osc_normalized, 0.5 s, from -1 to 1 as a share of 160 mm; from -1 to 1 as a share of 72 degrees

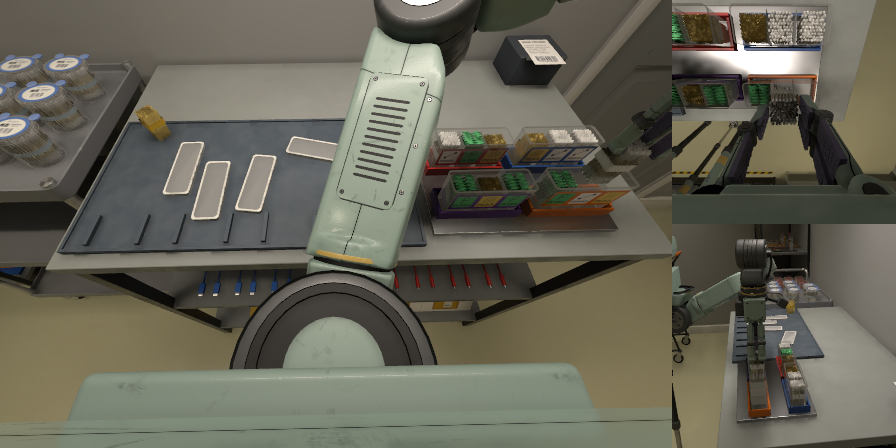R 506 -442 169, 0 0 -100, 1 -100 0, 38. Base. Head -1 60. Camera 223 -1 433, 50 -1 -87, -2 -100 0

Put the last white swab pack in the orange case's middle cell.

[-0.004, 0.003, -0.290, 0.000, 0.000, 0.000, 0.40, 0.000, 0.000, 0.000, 0.000, 0.000]
